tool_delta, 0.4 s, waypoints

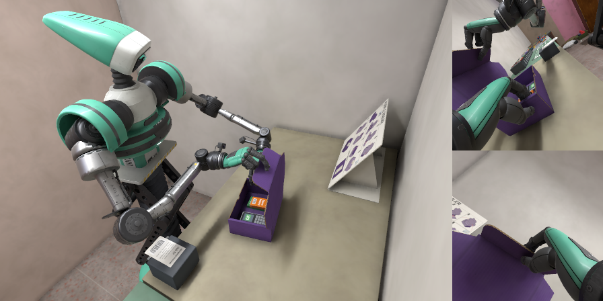R 77 547 706, 80 52 -30, 49 -86 -17, 0, tips 16 39 124, 24 53 126, 7 53 125, -10 43 56, -22 42 51. L 49 734 852, -13 89 -43, 28 45 85, 5, tips 15 -37 124, 26 -56 125, 7 -57 125, -10 -43 55, -22 -42 50. Base. Camera 792, -6 55 83, 99 10 0

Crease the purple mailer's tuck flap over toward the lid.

R501500501500500500508t500494500i501507500m501507500r500499502l501500501 L500500500501500500495t503465482i494519491m498518489r500501501l501500500 B500500500
